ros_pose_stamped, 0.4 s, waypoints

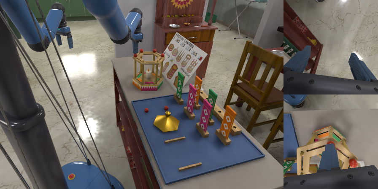R 639 -37 1046, 0 0 -100, 57 82 0, 0. L 482 418 1044, 0 0 -100, 0 100 0, 94. Base. Camera -376 -631 1535, 72 38 -57, 49 -87 3
right_pose: {position: {x: 0.6388, y: -0.0372, z: 1.0458}, orientation: {x: 0.298, y: 0.955, z: 0.000, w: 0.001}}
right_gripper: {position: 0.0000}
left_pose: {position: {x: 0.4821, y: 0.4181, z: 1.0441}, orientation: {x: 0.000, y: -1.000, z: 0.000, w: 0.000}}
left_gripper: {position: 0.0940}
base: {forward: 0.0000, left: 0.0000, turn_left: 0.000}

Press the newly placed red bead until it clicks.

right_pose: {position: {x: 0.6381, y: -0.0373, z: 1.0368}, orientation: {x: 0.298, y: 0.955, z: 0.000, w: 0.002}}
right_gripper: {position: 0.0003}
left_pose: {position: {x: 0.4820, y: 0.4182, z: 1.0441}, orientation: {x: 0.000, y: -1.000, z: 0.000, w: 0.000}}
base: {forward: -0.0001, left: 0.0000, turn_left: 0.000}
